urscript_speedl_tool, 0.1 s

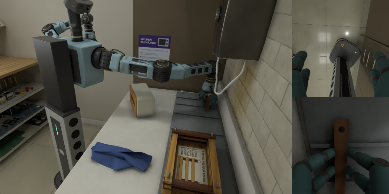R 376 532 1012, 0 100 0, -97 0 23, 16, tips 18 -15 130, 19 17 131, -19 16 131, -19 -16 130. L -414 341 1482, 0 100 0, 98 0 -17, 112, tips 19 66 131, 19 -66 131, -19 -66 131, -19 66 131. Base. Camera 563, 1 45 90, 100 -2 0

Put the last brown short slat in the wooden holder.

speedl(in_tool([0.177, 0.082, -0.069, 0.01, 0.00, 0.27]), a=5) # right
rq_move(252) # right
set_thumb([0.000, 0.000, 0.000]) # right
set_index([0.000, 0.000, 0.000]) # right
set_middle([0.000, 0.000, 0.000]) # right
set_ring([0.000, 0.000, 0.000]) # right
speedl(in_tool([0.000, 0.000, 0.000, 0.00, 0.00, 0.00]), a=5) # left
rq_move(0) # left
set_thumb([0.000, 0.000, 0.000]) # left
set_index([0.000, 0.000, 0.000]) # left
set_middle([0.000, 0.000, 0.000]) # left
set_ring([0.000, 0.000, 0.000]) # left
set_base([0.000, 0.000, 0.00])
